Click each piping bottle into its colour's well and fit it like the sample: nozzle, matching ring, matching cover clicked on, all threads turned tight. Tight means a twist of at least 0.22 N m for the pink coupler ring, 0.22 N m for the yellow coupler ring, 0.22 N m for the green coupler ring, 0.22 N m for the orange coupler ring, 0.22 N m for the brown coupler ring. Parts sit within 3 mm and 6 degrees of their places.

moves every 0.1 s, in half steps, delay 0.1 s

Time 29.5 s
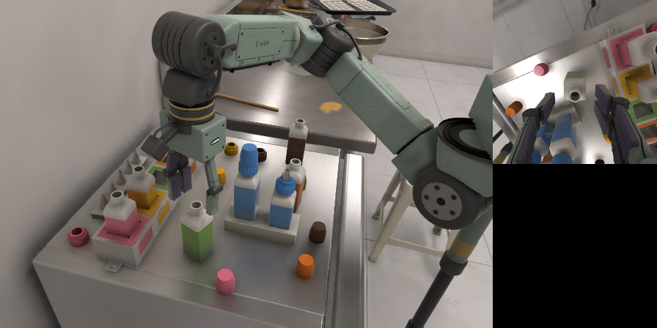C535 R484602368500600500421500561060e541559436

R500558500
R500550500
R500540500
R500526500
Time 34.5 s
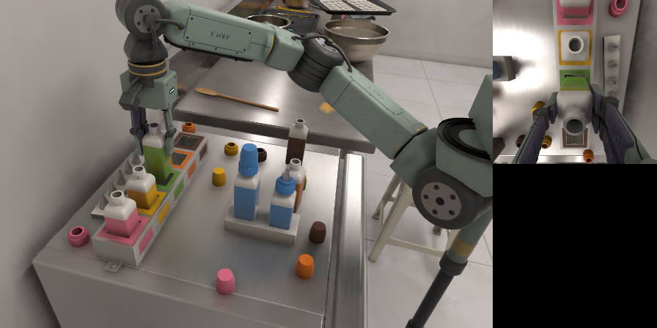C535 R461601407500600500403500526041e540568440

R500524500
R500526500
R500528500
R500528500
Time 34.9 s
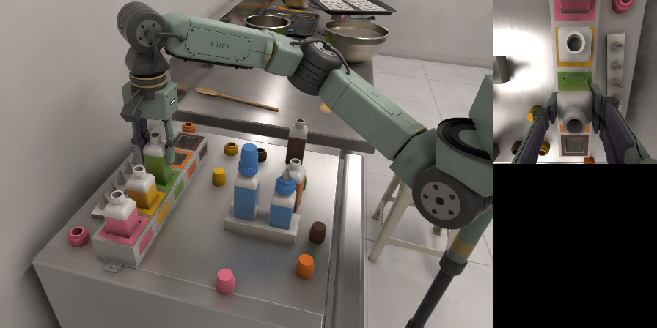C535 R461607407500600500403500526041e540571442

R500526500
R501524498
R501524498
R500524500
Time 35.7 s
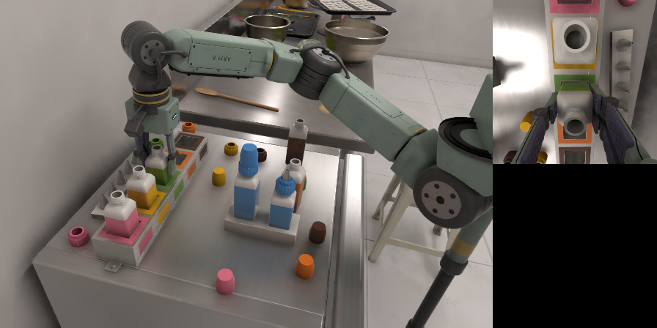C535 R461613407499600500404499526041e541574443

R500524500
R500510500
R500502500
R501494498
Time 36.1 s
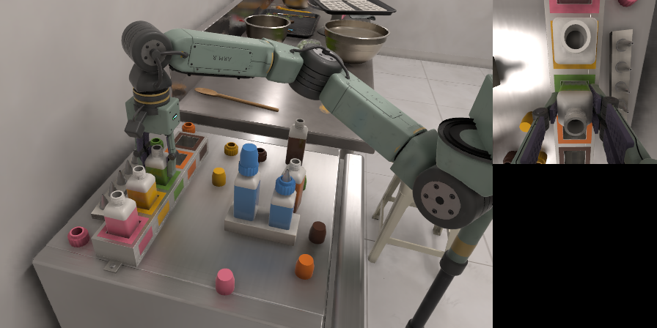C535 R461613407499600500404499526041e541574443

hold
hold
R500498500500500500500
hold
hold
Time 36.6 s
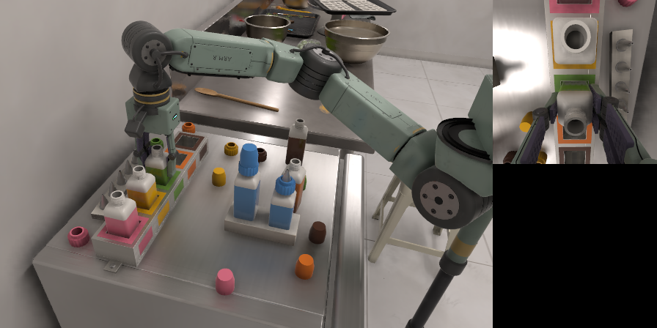C535 R461613407499600500404499526041e541574444

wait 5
R500500500500500500513
hold
hold
hold
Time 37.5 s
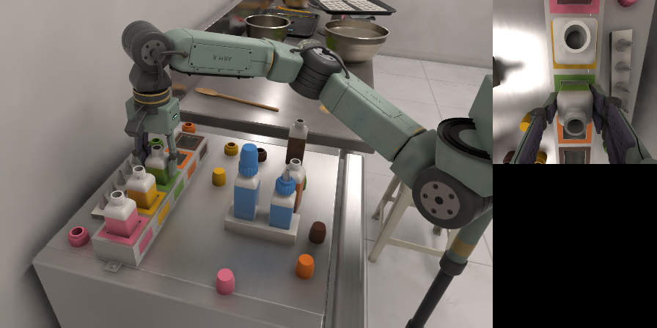C535 R461613407499600500404499526054e541574443

hold
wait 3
R500470500499500497500
R500438500499502497500
R501416498500504500500
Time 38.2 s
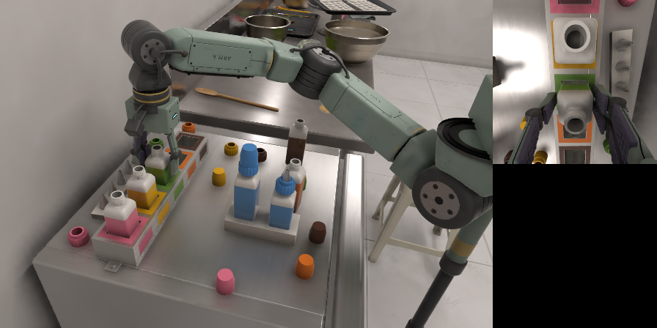C535 R461608407500600500404500526054e540570442

R506418499500506500500
R527434498500506500500
R553454495500504500504
R578476496500504500500
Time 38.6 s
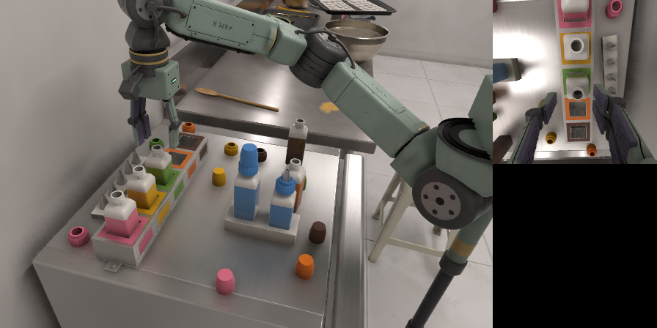C535 R465593406500600500405500530054e544563441

R598492495500506500504
R609502495499506497500
R610506493499504497500
R611508491499506497500
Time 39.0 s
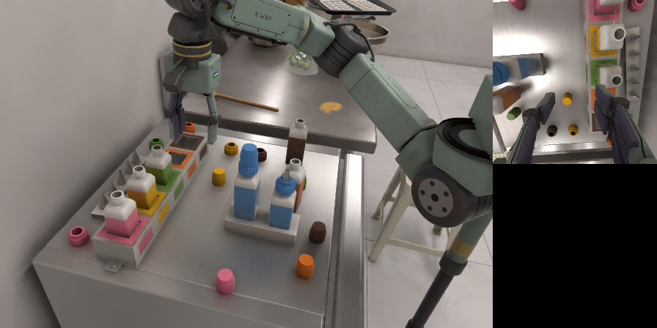C535 R486591405499600500406499534060e560562451

R611508491
R613508492498506499500
R610508493498506499500
R603510493498506496500e585496518
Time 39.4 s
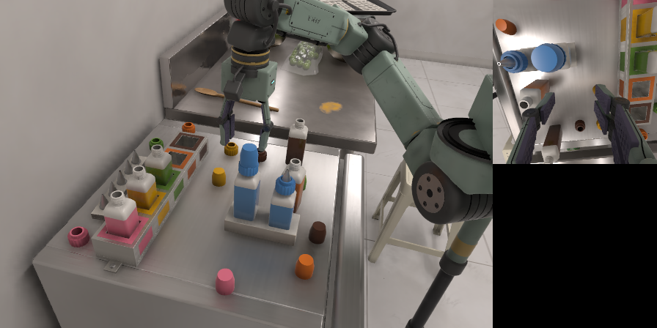C535 R510592403498600501407498538060e578564458

R595512495e591484509
R573516496499504497500e570492506
R547520496499504497500e541506506
R520516498
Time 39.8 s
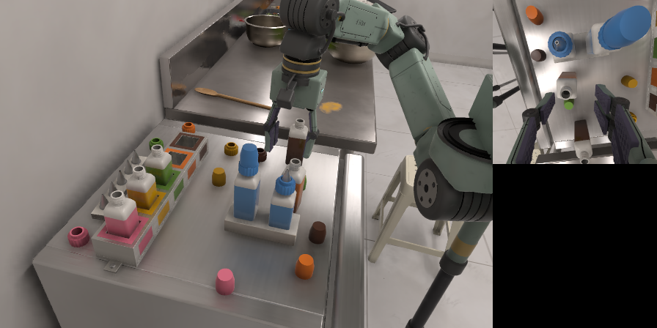C535 R528595402499600501409499541060e593563460

hold
R500500500
hold
R500504500
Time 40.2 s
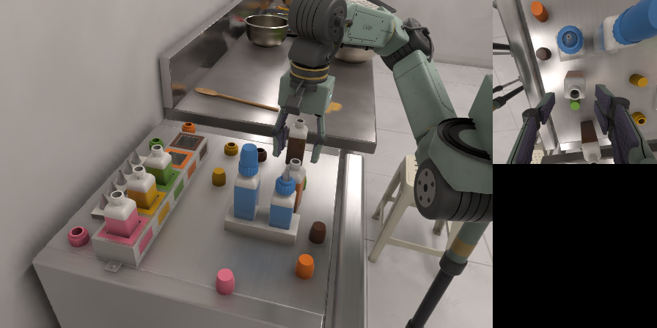C535 R530596402500600500409500541060e593563460

R500524500
R500546500
R500558500
R500558500
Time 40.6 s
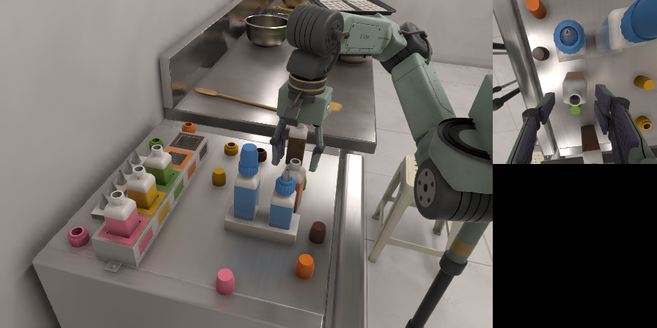C535 R530605402500600500409500541060e593567461

R500550500
R500538500
R500524500
R500514500
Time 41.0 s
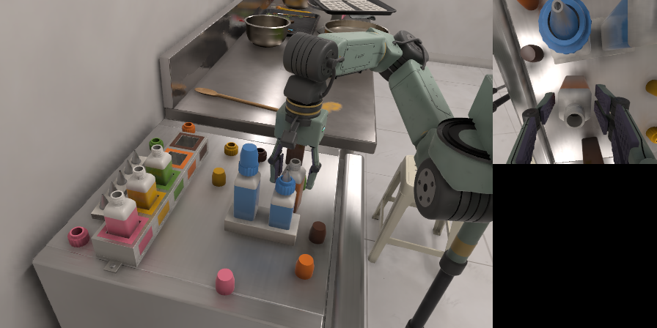C535 R530614402501600500409500541060e594571463

hold
hold
R500500500500500500473
hold
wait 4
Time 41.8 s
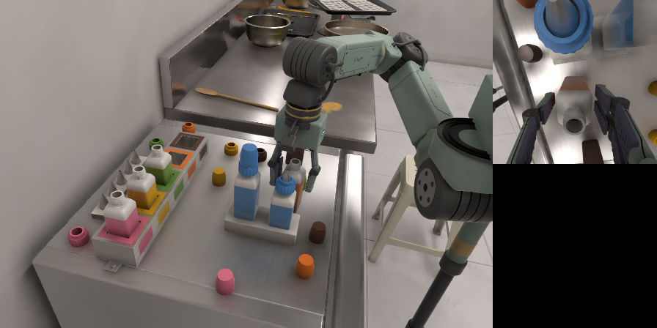C535 R530614402500600500409500541059e594572463

hold
hold
hold
hold
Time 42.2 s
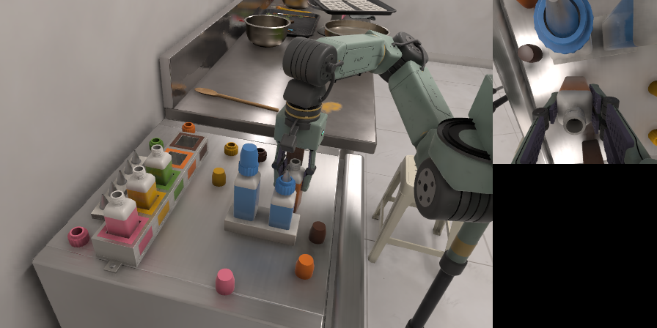C535 R530614402500600500409500541041e594572463

hold
hold
hold
R500502500500500500490
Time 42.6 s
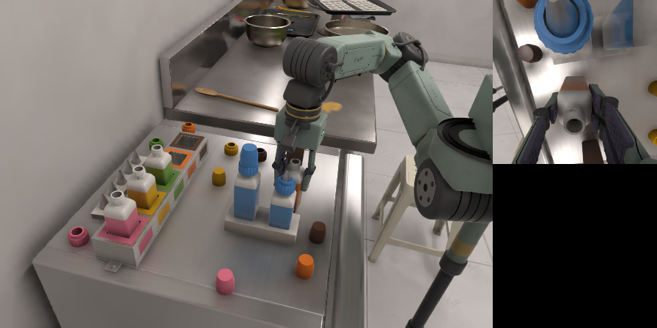C535 R530614402500600500409500541040e594572463

hold
hold
hold
hold
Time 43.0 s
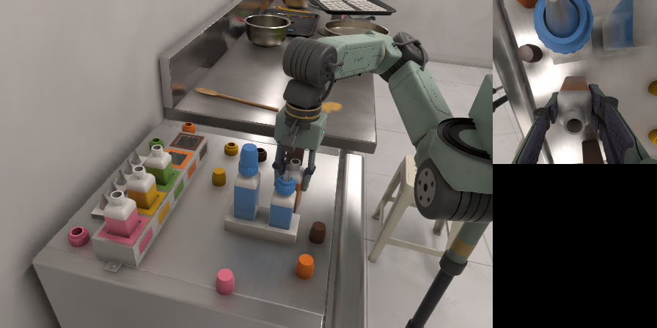C535 R530614402500600500409500541039e594572463

R500476500
R497454501
R480448506
R458456514500496500500
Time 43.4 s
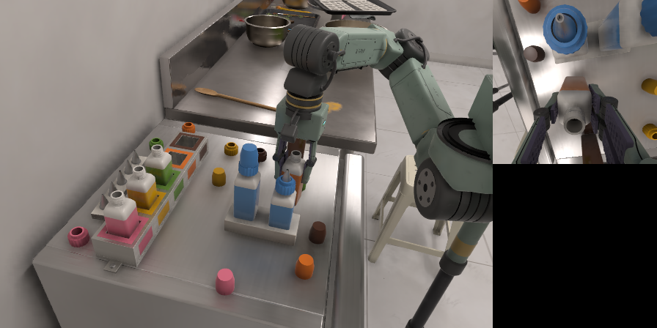C535 R528607402500600500409500541039e592568462

R430468525500494500500
R408476535502494501500
R398482535501494503500
R398486535501492503500
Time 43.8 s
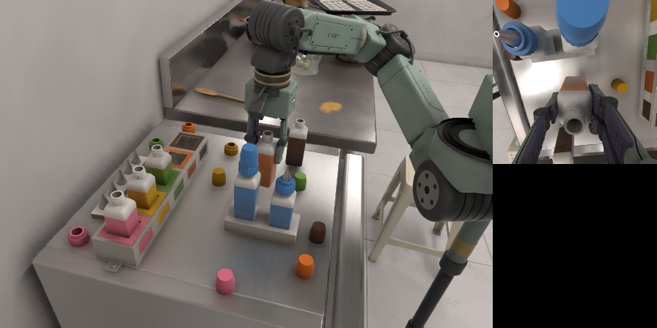C535 R510601409501600499407501537039e580567459

R395486536502492501500
R395486536502494501500
R397486537501494503500
R397486537501492503500
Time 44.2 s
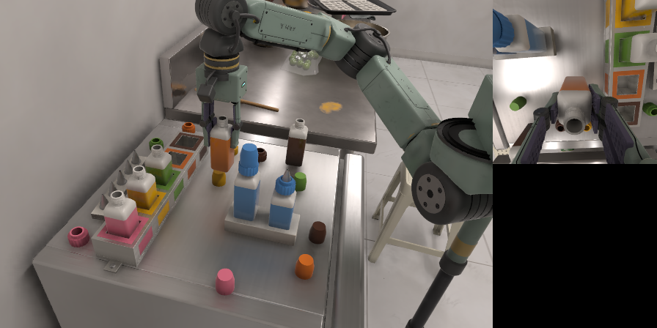C535 R488598417501600499405501532039e564566454

R398488535501492503500
R407492532502494504500
R433502524502494504500
R454510516
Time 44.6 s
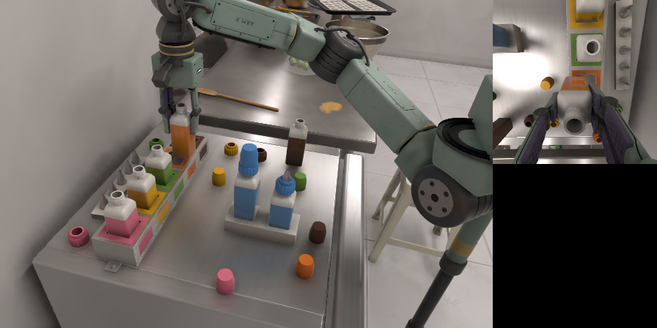C535 R469597424501600499404501527039e550566447

R478508510502498501500
R493502503
hold
hold
